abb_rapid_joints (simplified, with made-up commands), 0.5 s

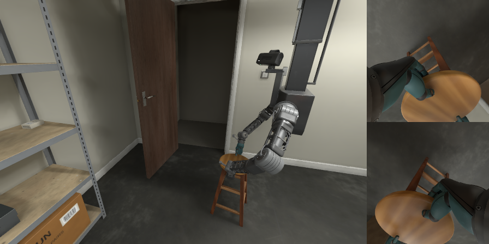R joints 18 45 -71 103 -118 38 -48, 309 -23 539, -1 97 -25, 1 -25 -97, 23, tips 15 30 123, 20 67 125, 4 68 125, -13 69 122. L joints 15 65 -69 102 96 -32 99, 309 194 536, 2 -96 -26, -1 -26 96, 23, tips 15 -26 124, 20 -64 124, 4 -65 125, -13 -65 122. Torso joints 202. Base. Camera 160 1288 1397, 44 -81 -38, -88 -47 -1
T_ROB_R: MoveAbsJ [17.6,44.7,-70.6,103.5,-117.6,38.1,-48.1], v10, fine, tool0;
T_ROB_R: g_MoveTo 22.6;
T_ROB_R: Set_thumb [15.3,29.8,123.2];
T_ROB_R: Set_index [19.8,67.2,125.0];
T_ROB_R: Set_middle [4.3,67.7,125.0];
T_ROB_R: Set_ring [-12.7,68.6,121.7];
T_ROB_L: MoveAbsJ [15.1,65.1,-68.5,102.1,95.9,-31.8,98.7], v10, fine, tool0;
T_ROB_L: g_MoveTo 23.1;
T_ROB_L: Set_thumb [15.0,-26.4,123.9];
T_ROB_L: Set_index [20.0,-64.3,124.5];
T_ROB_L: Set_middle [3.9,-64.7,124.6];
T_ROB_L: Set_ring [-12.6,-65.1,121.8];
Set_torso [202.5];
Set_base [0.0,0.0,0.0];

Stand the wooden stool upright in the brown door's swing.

T_ROB_R: MoveAbsJ [20.8,48.0,-69.9,108.0,-115.2,41.1,-46.3], v40, fine, tool0;
T_ROB_R: g_MoveTo 7.8;
T_ROB_R: Set_thumb [19.0,59.9,110.9];
T_ROB_R: Set_index [19.7,44.2,117.3];
T_ROB_R: Set_middle [4.6,54.7,120.6];
T_ROB_R: Set_ring [-12.5,62.5,119.7];
T_ROB_L: MoveAbsJ [18.0,66.9,-67.8,106.4,93.0,-34.5,105.2], v40, fine, tool0;
T_ROB_L: g_MoveTo 8.4;
T_ROB_L: Set_thumb [19.1,-61.8,108.9];
T_ROB_L: Set_index [19.8,-45.5,117.5];
T_ROB_L: Set_middle [4.4,-55.2,121.2];
T_ROB_L: Set_ring [-11.9,-58.4,119.7];
Set_torso [200.9];
